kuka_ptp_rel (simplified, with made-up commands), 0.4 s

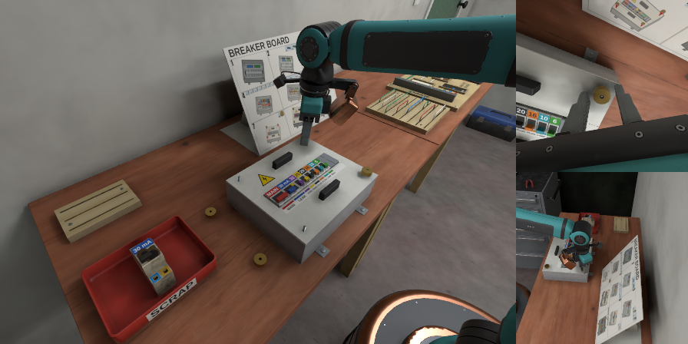R joints 21 0 101 0 79 144, 616 -210 86, 0 0 -100, 25 -97 0, 38. Base. Camera 488 373 460, 31 -69 -66, -90 -43 3

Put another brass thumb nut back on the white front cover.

PTP_REL {A1 -2.64, A2 -0.20, A3 -3.75, A4 -0.36, A5 3.80, A6 -17.95}
